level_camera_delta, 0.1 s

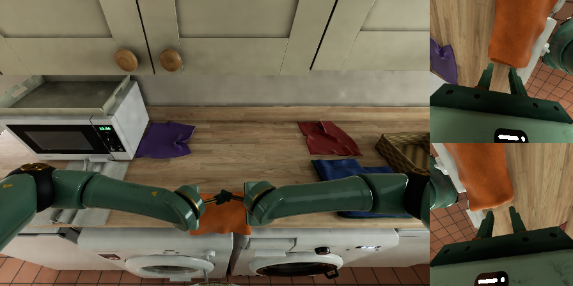R 109 554 265, 0 91 42, -1 -42 91, 34. L -67 555 256, 0 90 43, 1 43 -90, 34. Base. Head 0 46. Camera 1586, 0 72 70, 100 0 0

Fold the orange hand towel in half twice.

R500517475516500500500 L498517480516500501500 B500500500
